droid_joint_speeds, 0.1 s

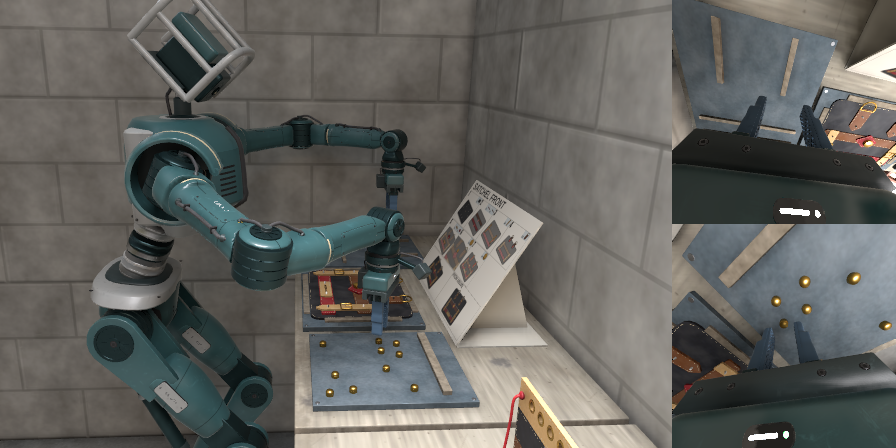R joints 68 55 -75 104 -103 89 70, 446 -263 41, 0 1 -100, -38 -92 0, 28. L joints 94 44 -94 77 93 -89 33, 548 279 129, 0 -1 -100, 0 -100 1, 48. Torso joints 321. Base. Camera 289 -1296 539, 6 96 -27, 100 -6 2

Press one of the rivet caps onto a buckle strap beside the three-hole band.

[0.00, 0.00, 0.00, 0.00, 0.00, 0.00, 0.00, 0.74, 0.00, 0.00, 0.00, 0.00, 0.00, 0.00, 0.00, 0.56, 0.000, 0.000, 0.000, 0.00]
